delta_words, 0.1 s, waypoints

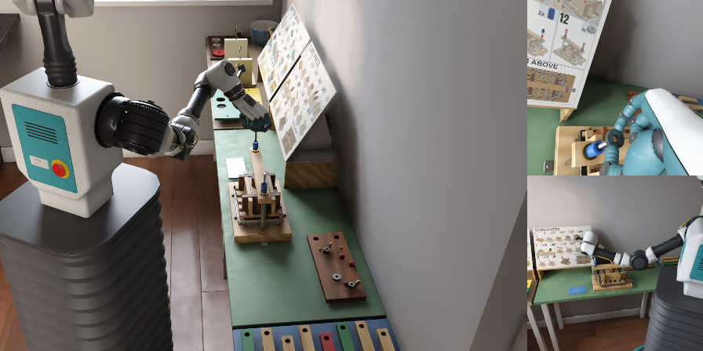R 4 952 1619, 3 100 5, 92 -1 -40, 9, tips 18 30 107, 18 63 108, 6 45 63, -10 42 56, -22 42 51. Base. Camera 1195, 2 57 82, 100 -3 0

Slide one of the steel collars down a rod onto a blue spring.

R right 1 down 12 tipaway 1 close 9t501503498i501495498m500500500r500499501l500500500 B499500500
